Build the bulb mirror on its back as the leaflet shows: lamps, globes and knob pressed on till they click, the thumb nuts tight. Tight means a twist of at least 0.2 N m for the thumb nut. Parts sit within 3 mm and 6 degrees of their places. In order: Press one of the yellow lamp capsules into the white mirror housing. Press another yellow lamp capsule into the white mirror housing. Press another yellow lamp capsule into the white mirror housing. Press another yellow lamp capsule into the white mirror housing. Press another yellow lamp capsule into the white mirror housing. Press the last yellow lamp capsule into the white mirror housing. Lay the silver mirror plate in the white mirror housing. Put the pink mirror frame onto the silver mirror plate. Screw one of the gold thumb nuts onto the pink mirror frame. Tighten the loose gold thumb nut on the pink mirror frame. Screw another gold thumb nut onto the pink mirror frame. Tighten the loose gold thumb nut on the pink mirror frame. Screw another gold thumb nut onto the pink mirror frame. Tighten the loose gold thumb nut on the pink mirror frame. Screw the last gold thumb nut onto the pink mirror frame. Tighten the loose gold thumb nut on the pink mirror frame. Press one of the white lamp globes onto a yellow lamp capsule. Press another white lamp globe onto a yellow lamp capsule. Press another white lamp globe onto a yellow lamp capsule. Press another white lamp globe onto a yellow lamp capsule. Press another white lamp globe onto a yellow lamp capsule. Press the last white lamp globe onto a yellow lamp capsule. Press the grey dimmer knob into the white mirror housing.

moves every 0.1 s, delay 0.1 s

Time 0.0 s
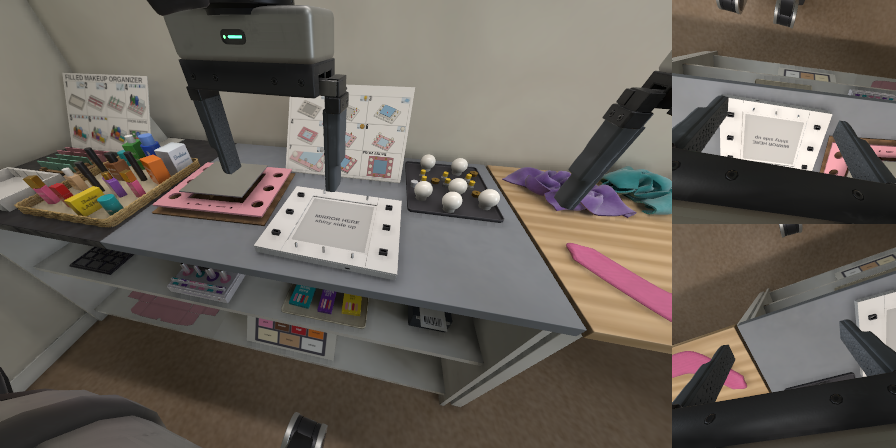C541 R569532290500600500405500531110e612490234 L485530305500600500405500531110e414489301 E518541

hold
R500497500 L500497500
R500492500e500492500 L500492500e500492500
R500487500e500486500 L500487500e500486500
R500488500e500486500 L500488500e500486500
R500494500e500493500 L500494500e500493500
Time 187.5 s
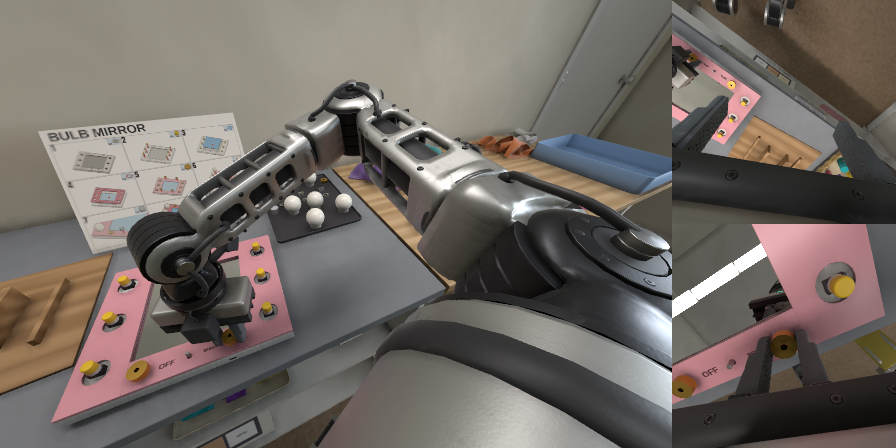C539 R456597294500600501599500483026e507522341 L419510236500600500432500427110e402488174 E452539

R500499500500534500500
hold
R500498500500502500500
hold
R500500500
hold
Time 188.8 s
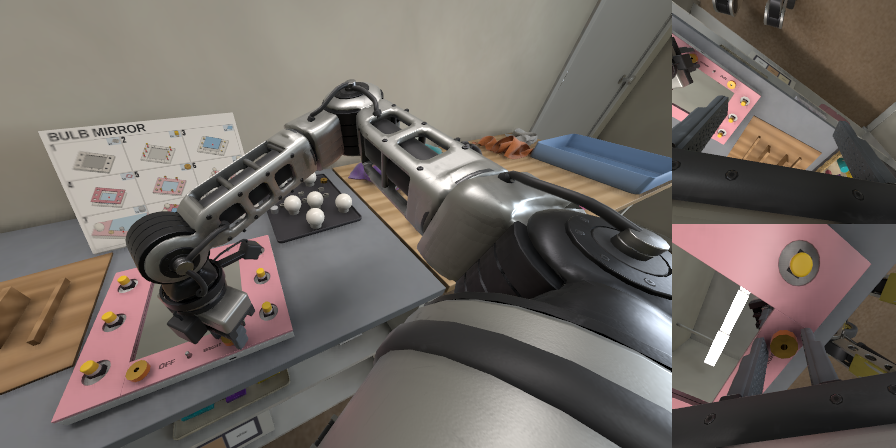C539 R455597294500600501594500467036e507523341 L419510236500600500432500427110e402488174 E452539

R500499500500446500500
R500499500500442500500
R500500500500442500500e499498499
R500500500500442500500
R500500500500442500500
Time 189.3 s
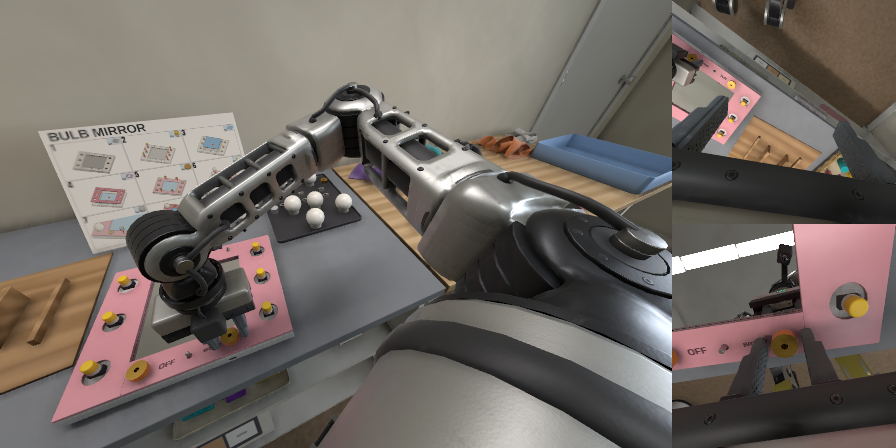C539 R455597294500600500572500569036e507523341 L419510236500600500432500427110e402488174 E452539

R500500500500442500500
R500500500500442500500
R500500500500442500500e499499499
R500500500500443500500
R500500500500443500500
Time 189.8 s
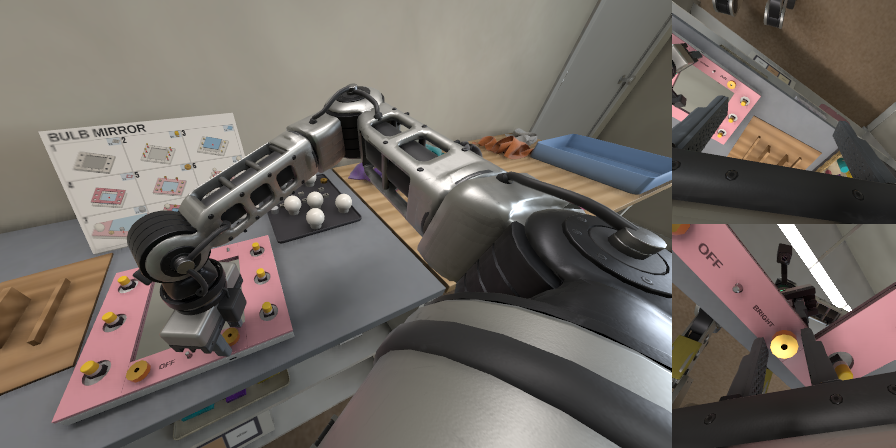C539 R455597294500600500484500599036e507524341 L419510236500600500432500427110e402488174 E452539

R500500500500442500500
R500500500500442500500e500499500
R500500500500442500500
R500500500500442500500
R500501500500442500500
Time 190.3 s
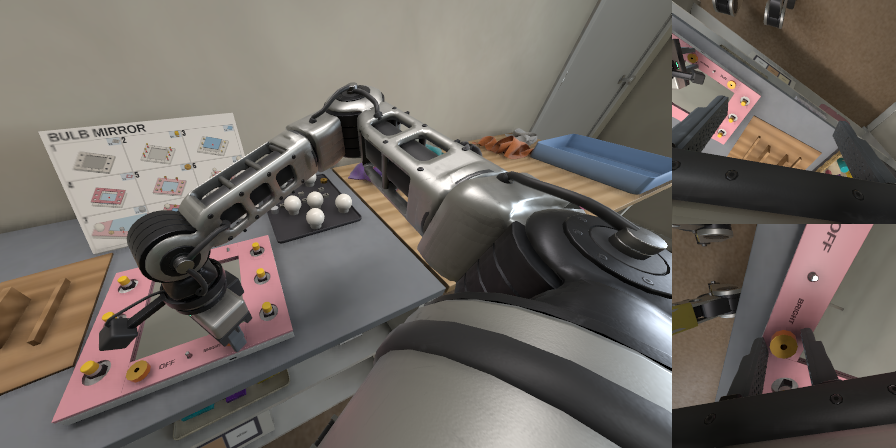C539 R455597294500600500406500534036e507524341 L419510236500600500432500427110e402488174 E452539

R500500500500442500500e500499500
R500500500500442500500
R500500500500442500500
R500500500500443500500
R500500500500443500500e500498500
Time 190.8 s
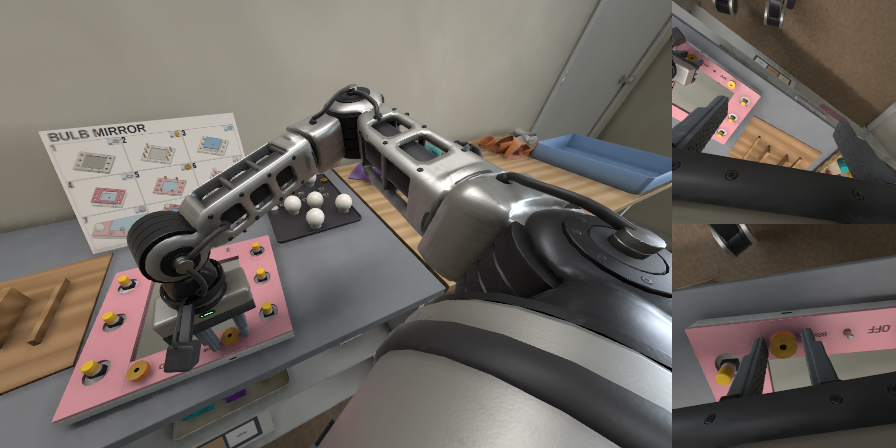C539 R455597294500600500424500435036e508525341 L419510236500600500432500427110e402488174 E452539

R500500500500442500500
R500500500500443500464
R500500500500461500500
R500500500500484500500
hold
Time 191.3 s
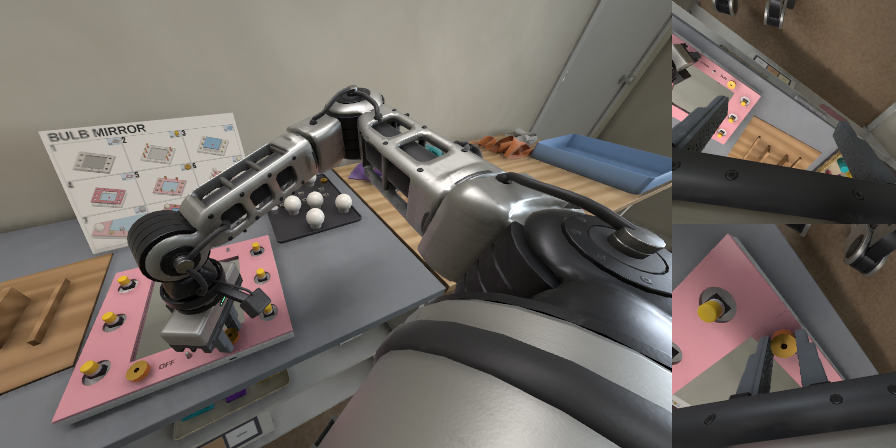C539 R455597294500600500501500400024e507525341 L419510236500600500432500427110e402488174 E452539

R500500500500502500500
R500500500500520500500
R500500500500542500500e499497499
R500500500500556500500
R500500500500559500500
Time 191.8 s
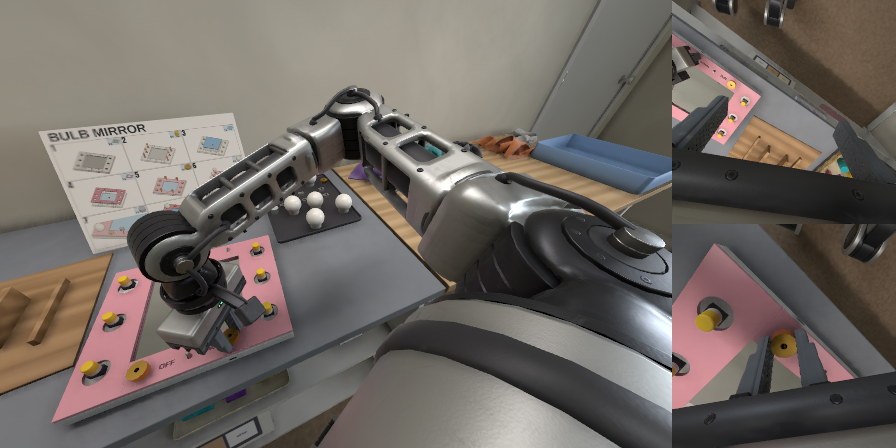C539 R455597294500600500463500407024e507524341 L419510236500600500432500427110e402488174 E452539

R500500500500559500500
R500500500500559500500
R500500500500559500500e499498499
R500500500500559500500
R500500500500560500500
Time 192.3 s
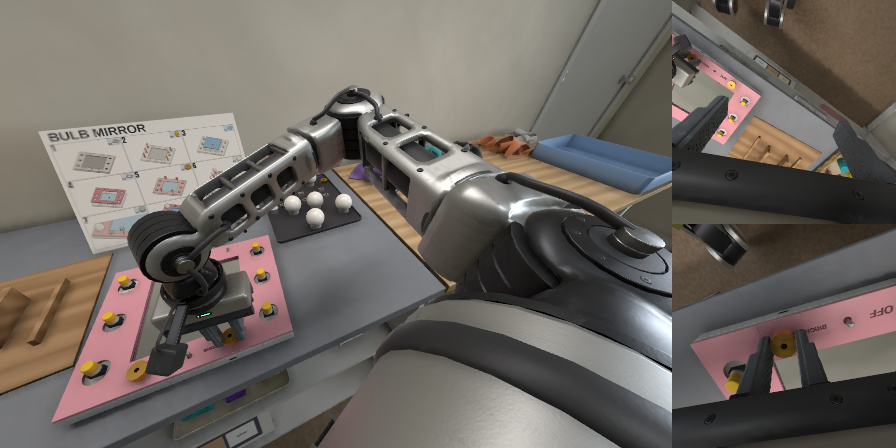C539 R455597294500600500401500490024e507524341 L419510236500600500432500427110e402488174 E452539

R500500500500560500500
R500500500500559500500e499498499
R500500500500559500500
R499500500500559500500
R499500500500559500500
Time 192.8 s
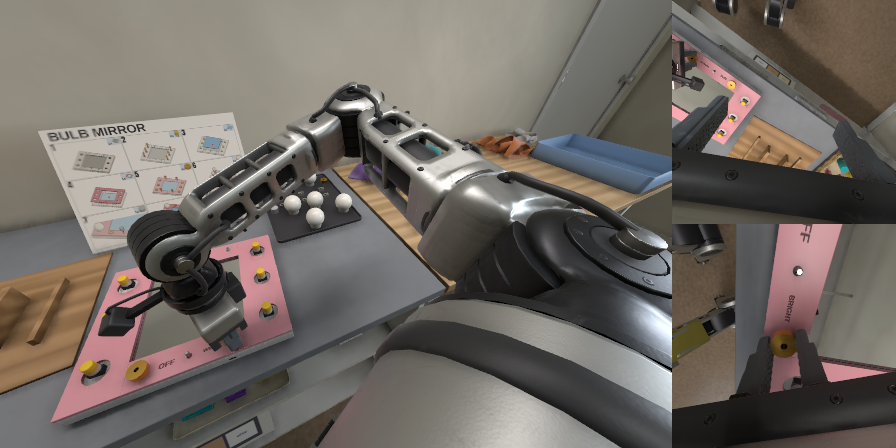C539 R456597294500600500445500584024e507524341 L419510236500600500432500427110e402487174 E452539

R499500500500559500500e500498500
R499500500500560500500
R499500500500560500500
R499500500500559500500
R499500500500559500500e501497501
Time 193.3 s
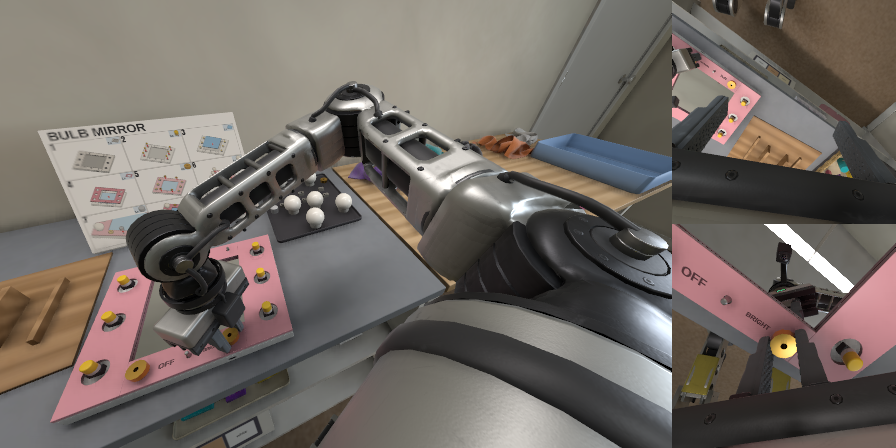C539 R455597294500600500549500587024e507524341 L419510236500600500432500427110e402487174 E452539

R499500500500559500500
R499500501500559500500
R499500501500560500500
R500500501500560500500e499499499
R500500501500558500500
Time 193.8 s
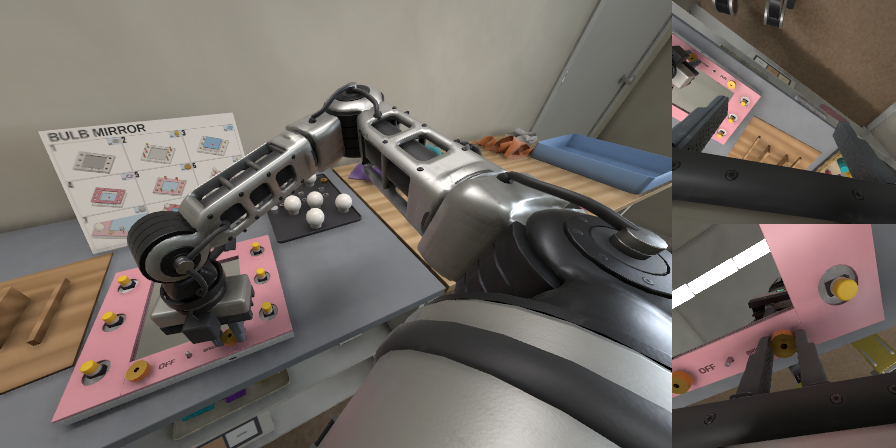C539 R455597294500600500600500497024e507524341 L419510236500600500432500427110e402487174 E452539

R500500501500540500500
R500500501500517500500
hold
hold
R500500501500499500511
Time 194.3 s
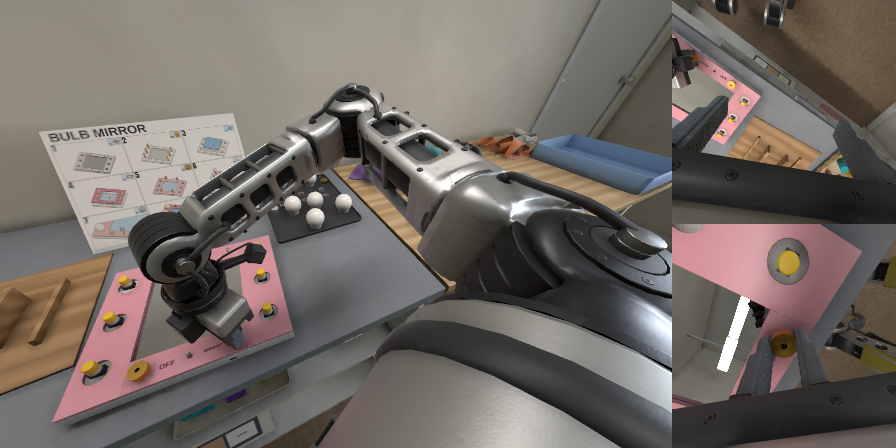C539 R455597294500600500588500452024e507524341 L419511236500600500432500427110e402488174 E452539

hold
hold
hold
R500500499500499500500
R500500499500481500500
R500500500500458500500
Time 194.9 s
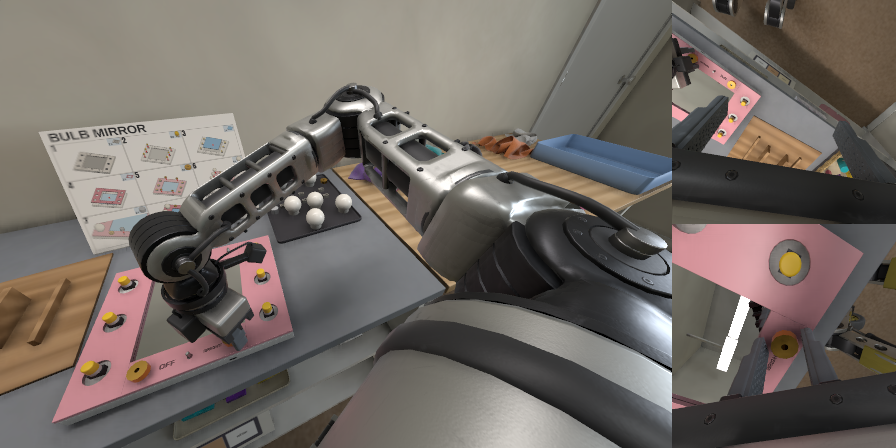C539 R455597294500600500590500456035e507524341 L419510236500600500432500427110e402488174 E452539

R500500500500446500500e499498499
R500500500500443500500
R500500500500443500500
R500500500500443500500
R500500500500442500500
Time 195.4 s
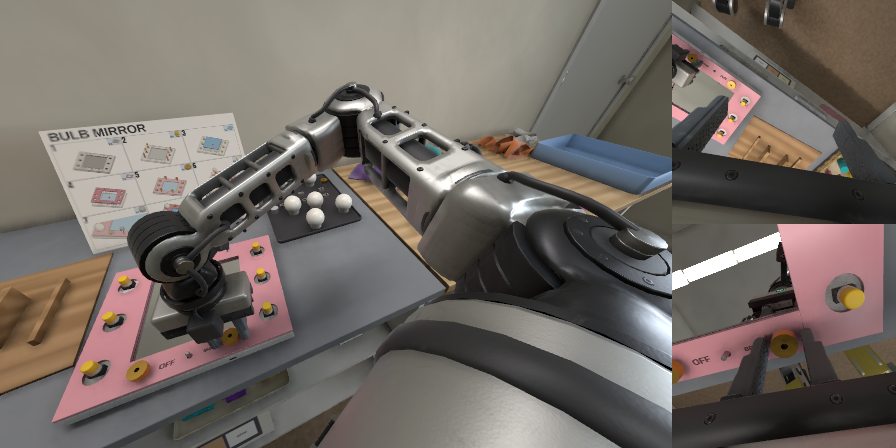C539 R455597294500600500586500551035e507524341 L419510236500600500432500427110e402488174 E452539

R500500500500442500500e500498500
R500500500500443500500
R500500500500443500500
R500500500500442501500
R500500501500442501500e501499500
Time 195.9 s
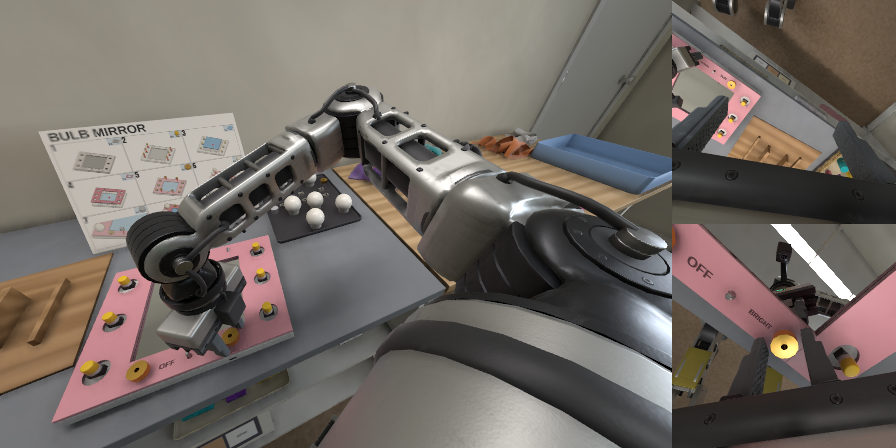C539 R455597294500600500498500600035e507524341 L419510236500600500432500427110e402488174 E452539

R500500500500443500500
R500500500500443500500
R500500500500442500500
R500500500500442500500
R500500500500443500500e499498499
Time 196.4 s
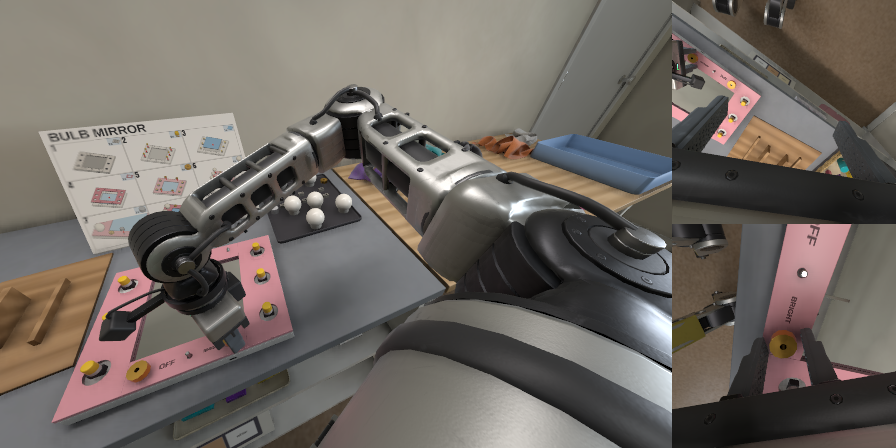C539 R455597294500600500412500547035e508525341 L419510236500600500432500427110e402488174 E452539

R500500500500443500500
R500500500500443500500
R500500500500442500500
R500500500500442500500
R500500500500443500500e499498499
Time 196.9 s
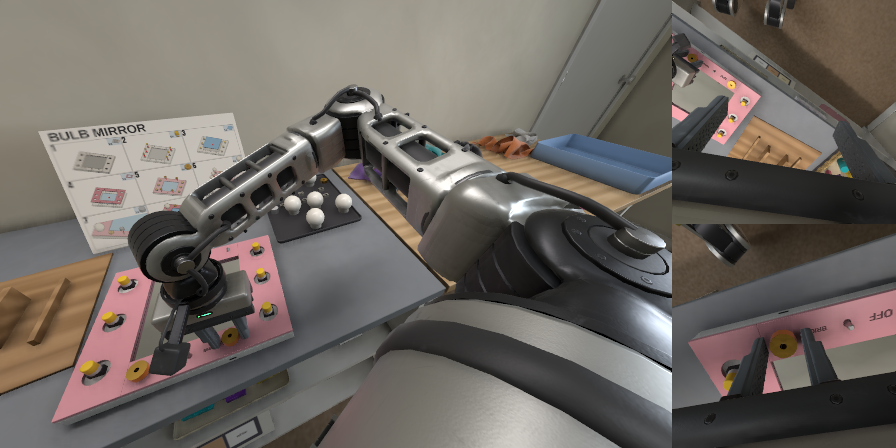C539 R455597294500600500416500446035e508525341 L419510236500600500432500427110e402488174 E452539

R500501500500443500500
R500500500501442500500
R500500500500442500500
R500500500500444500465e500498500
R500500500500462500500
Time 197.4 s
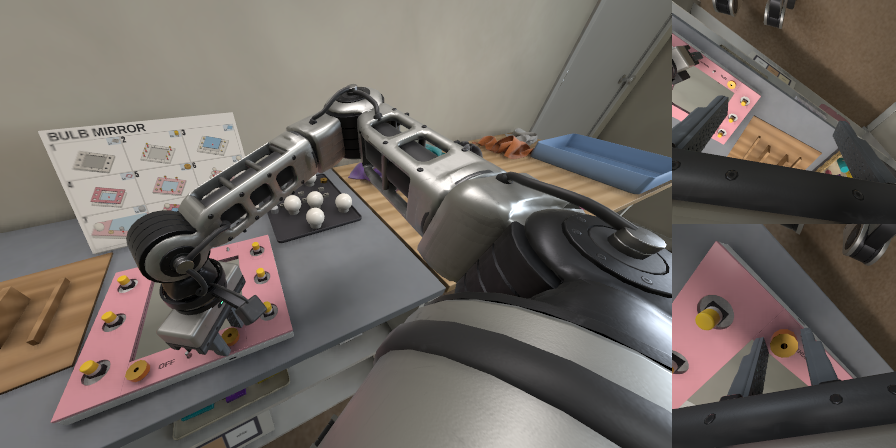C539 R455597294500600500515500401033e508524341 L419510236500600500432500427110e402487174 E452539

R500500500500484500500
hold
R500500500500502500500
R500500500501519500500
R500500500500541500500
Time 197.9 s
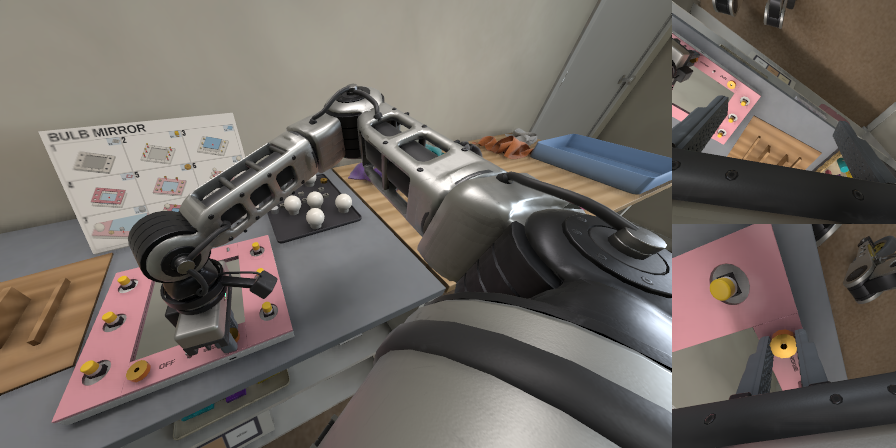C539 R455597294500600500518500402024e507524341 L419510236500600500432500427110e402488174 E452539

R500500500500554500500
R500500500500557500500e499498499
R500500500500558500500
R500500500500558500500
R500500500500558500500
